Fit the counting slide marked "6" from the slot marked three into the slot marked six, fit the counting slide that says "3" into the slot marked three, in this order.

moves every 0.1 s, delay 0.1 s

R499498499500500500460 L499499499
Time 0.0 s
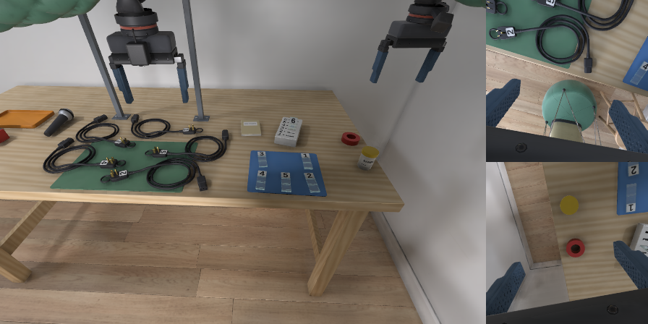C539 R599551399500600500400500498110e674514298 L454550372500600500600500502109e340516322

R497499500500503501460
R494501501501507504460
R490504502502512507460
R486506503502518511474
R482508505502523514500
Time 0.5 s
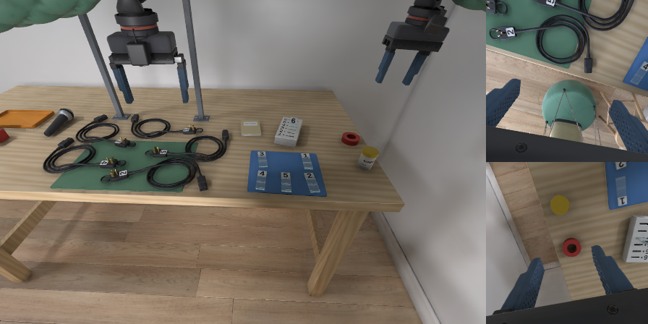C539 R596552400493600502401493511053e674515298 L454550372500600500600500502109e340516322

R480509507502527516500e503509499
R479509508503529517500e504509497
R478509509503530518500e505511496
R479509509503530518500
R480510510503530518500
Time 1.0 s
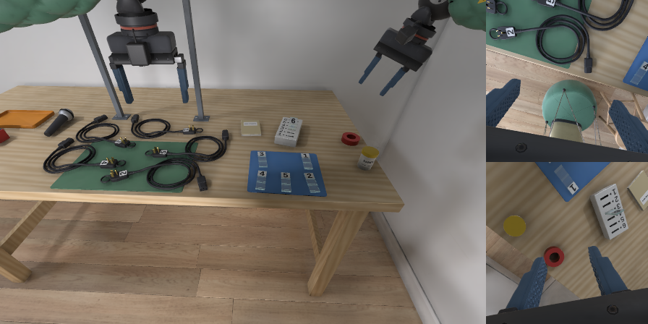C539 R586558405469594516424466555052e677520295 L454550372500600500600500502109e340516322

R480509510503531518500
R480509510503530517500
R480509510503530517500e502505498
R480508510504530517500
R480508510504530518500
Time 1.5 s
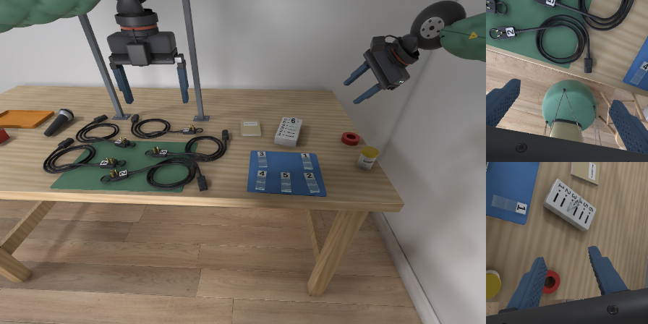C539 R576564411458581541476446581052e680526291 L454550372500600500600500502109e340516322

R480508510504529517500
R481508510503528517500
R481508509503527516500e494509516
R481508509503528516500e492513521
R482508508503527516500
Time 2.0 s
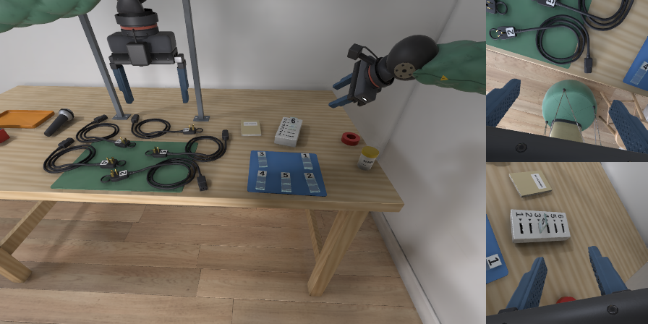C539 R567569416464565566534443575052e680529293 L454550372500600500600500502109e340516322

R482508508503527516500
R482508508503529516500
R480508508503530517500
R480509509503531518500e474512543
R481510508503530517500e471511544
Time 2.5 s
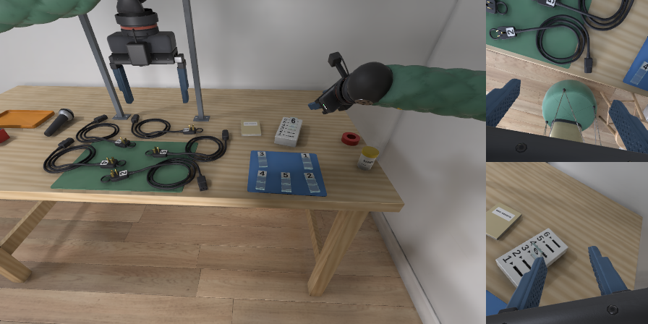C539 R558574421485553583581458542052e674535306 L454550372500600500600500502109e340516322

R482510507503530516500e468511545
R482511507503530517500e464508546
R483512507503527516500e462505543
R484514506503525514500
R487515505502522512500
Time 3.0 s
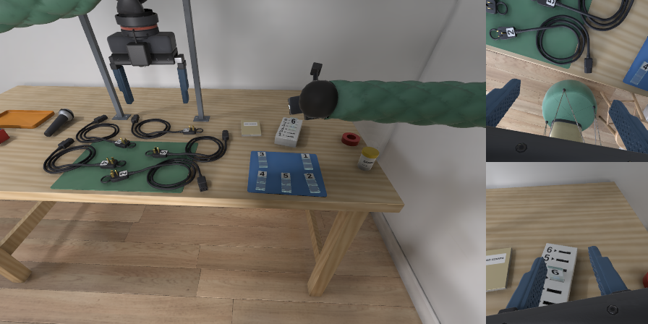C539 R549580426514549586599485493052e659539327 L454551372500600500600500502109e340515322

R489514504501519510500
R492513503501515508500
R494508501501510505500
R497503500501505503500
hold
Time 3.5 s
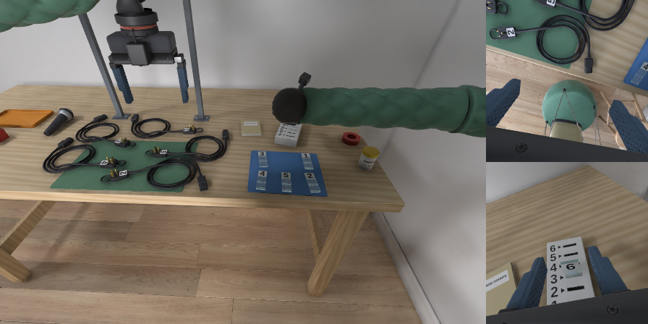C540 R544587428529550582594500467052e647545339 L454550372500600500600500502109e340515321

R501499499500500500500
hold
R500500500500500500490
R501506501
R501512502e497506503
R502518503e496508503
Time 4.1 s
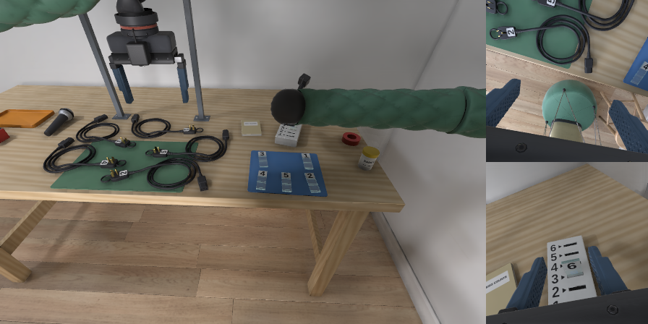C540 R545588428529550582594500466051e646547340 L454550372500600500600500502109e340515322

R502518504
R502518504
R502510503
R501507500
hold
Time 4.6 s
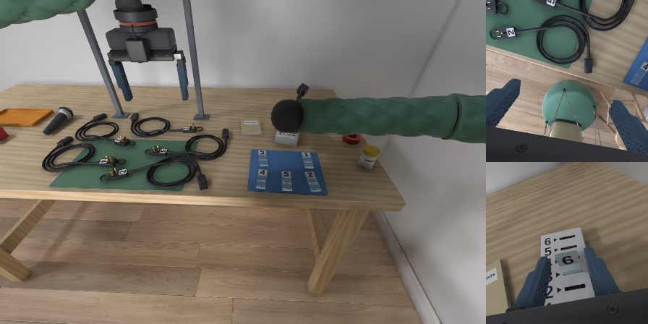C540 R545596430529550582594500466042e646549340 L454549372500600500600500502109e341515321

hold
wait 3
R500498498
R500497498
hold
hold
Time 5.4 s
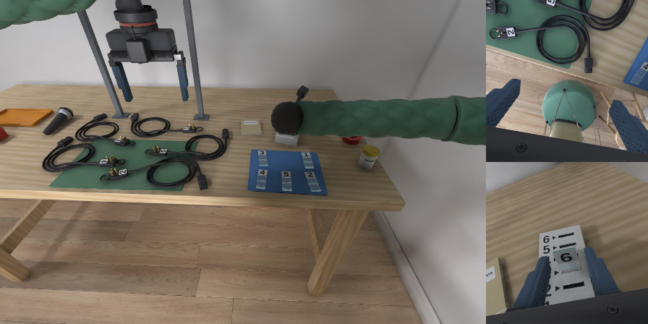C540 R545597430529550582594500466042e646550340 L454549372500600500600500502109e340515321

hold
R500499499500500499460
R500499499500500499460
R500498499500500500460
R501498499500500501463
hold
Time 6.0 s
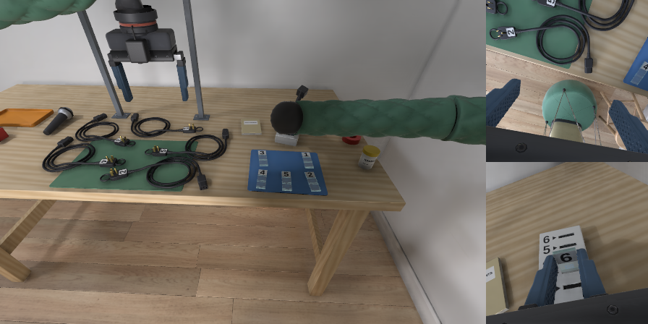C540 R545596430530550582594500466025e646549341 L454549372500600500600500502109e341515321

hold
R500498499
R500494499
R500490499
R500484499
R500481499
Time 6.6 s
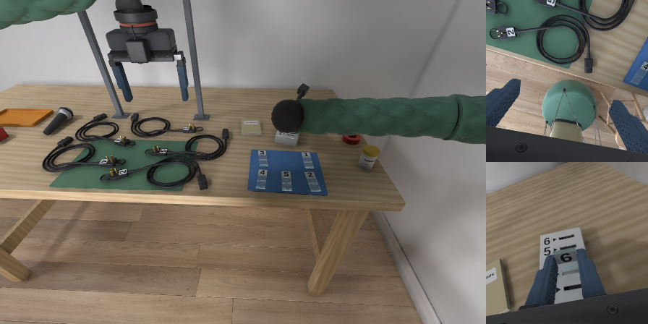C540 R546595430529550582594500466025e646549340 L454549372500600500600500502109e340515321

R500479499
R500480500
R502484504e497493502
R504488510
R507492519
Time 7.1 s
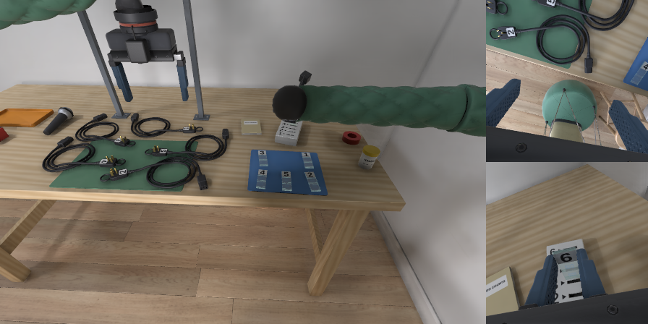C540 R546586431529550581594500466025e646545340 L454549372500600500600500502109e340515321

R509497525
R511501529
R510504527e494505505
R506507517e494505505
R503507507e495504504
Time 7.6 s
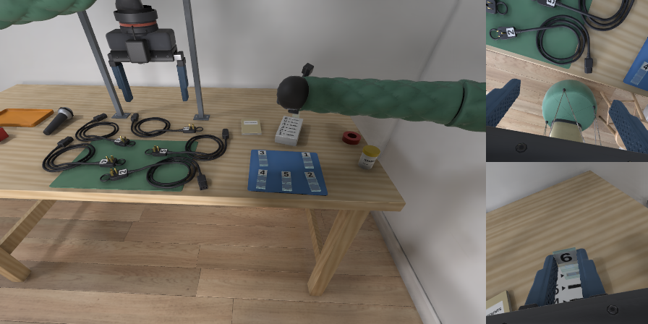C540 R550586444530550581594500466025e646545340 L454549372500600500600500502109e340515321

R501504500e496504503
hold
R500498499
hold
hold
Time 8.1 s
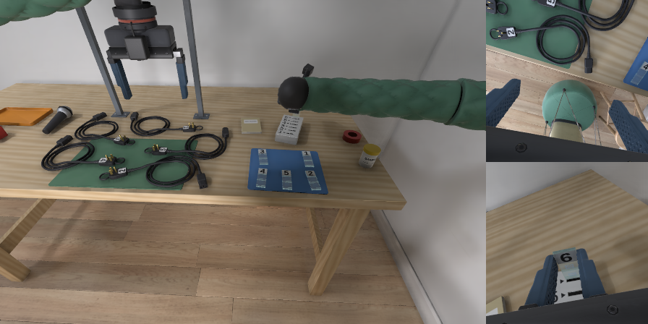C540 R551587446529550581594500466025e645544341 L454548372500600500600500502109e341514321

R500500499500500499500
R500502500
R500503500
R500502499
R500502498
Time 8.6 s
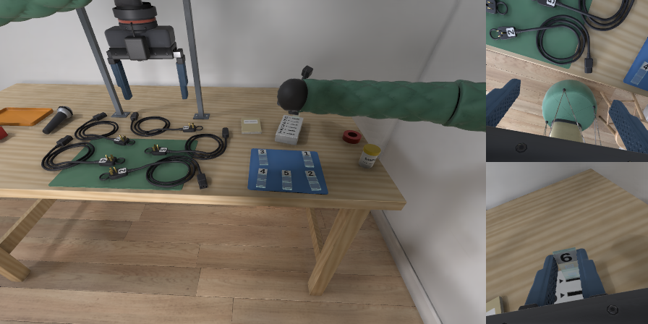C540 R551588446530550581594499466025e645545341 L454548372500600500600500502109e341515321

R500503499
R501504499
R500505499
R500505499
R500504499
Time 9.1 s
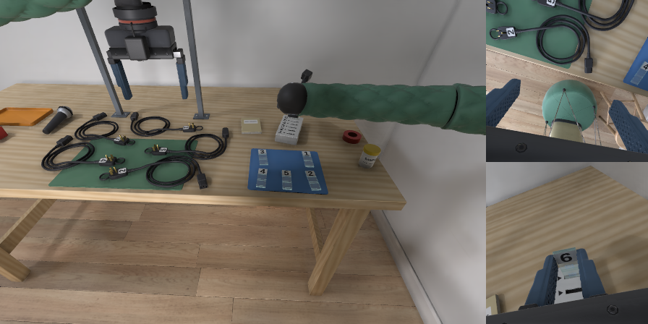C540 R551591446530550581594499466025e645546341 L454548372500600500600500502109e341515321

R501504499
R500504499
R500505499
R500505499
R501504499
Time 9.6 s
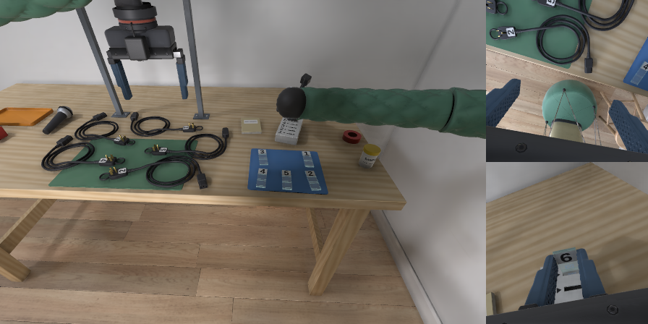C540 R551594446530550581594499466025e645548341 L454548372500600500600500502109e341515321

R500503499
R500501499
R500500499
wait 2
R500500499499500500511
hold
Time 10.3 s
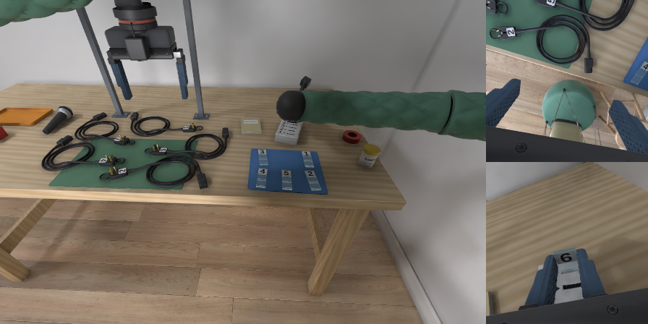C539 R551596446530549582594499466025e645549341 L454548372500600500600500502109e341515321

hold
hold
hold
hold
hold
R498492492500500500508
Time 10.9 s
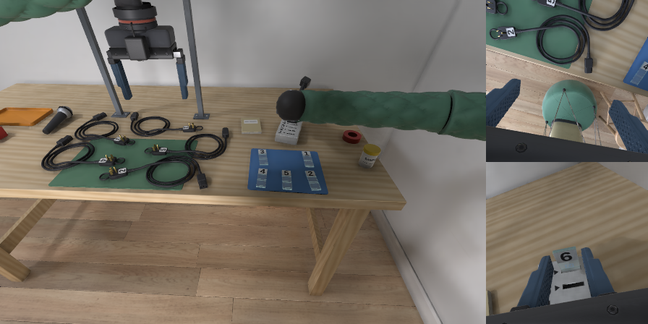C540 R551596446530550581594499466036e645549341 L454548372500600500600500502109e341515321

R494487484499500500500e499493501
R487486476492498501500
R482488472484497503500
R477492470477496504500
R475496471473496504500
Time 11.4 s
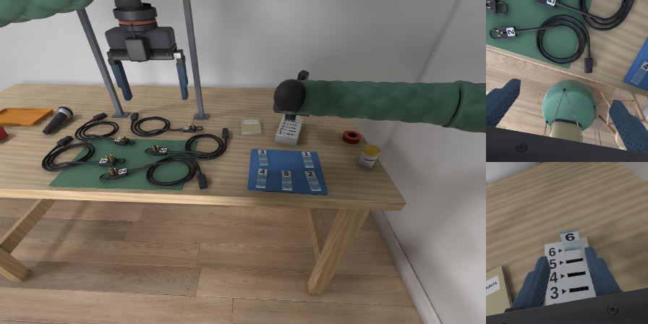C540 R545591436526562574595497469044e645545341 L454549372500600500600500502109e341515321

R474498470470495505500e483492512
R474497470470495505500
R474495468469495505500
R474496468469495505500
R475499470469495505500
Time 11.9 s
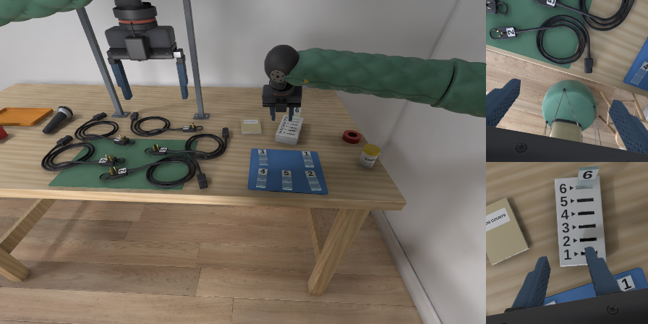C540 R532590421515593534598492481044e638540346 L454548372500600500600500502109e341515321

R477501472470495505500
R480504475472495505500
R483507478473495505500
R487510481475496505500e479517513 Le502504504
R489511483476496504500e479515512 Le502504504
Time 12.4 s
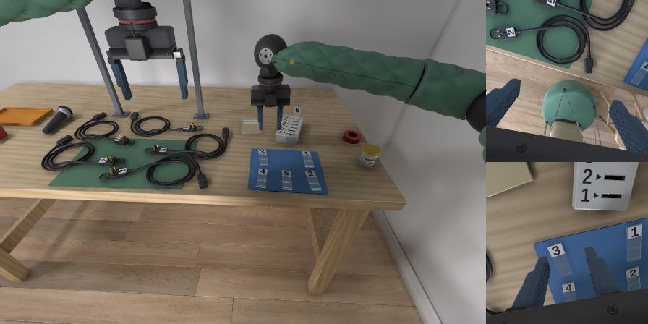C540 R521592408505599486600494493044e629545352 L454548372500600500600500502109e341515321

R491514486477496503500e480507511 Le502504504
R492514488479497503500e480505511 Le502504504
R494511492484498503500e483504508 Le502504504
R497508494489498502500e486504507
R499503497495499501500e490504505
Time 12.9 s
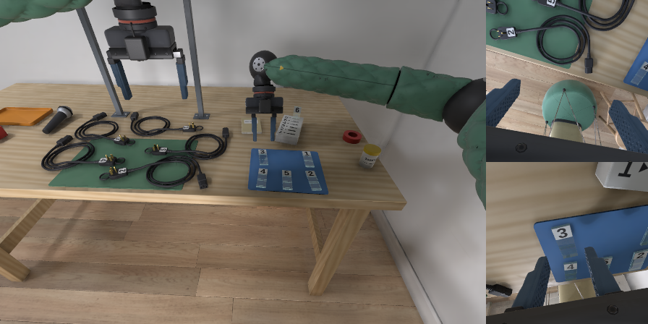C540 R517600402501588452600499500044e621548356 L454548371500600500600500502109e341515321

hold
hold
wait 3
R501499499
R502500499
hold
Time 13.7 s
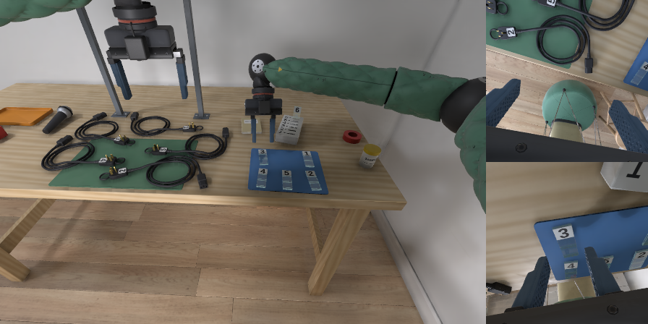C540 R517600402501587450600499501044e620548357 L454548371500600500600500502109e341515321

hold
hold
R500505498
R501512497
R501516497
R501515498
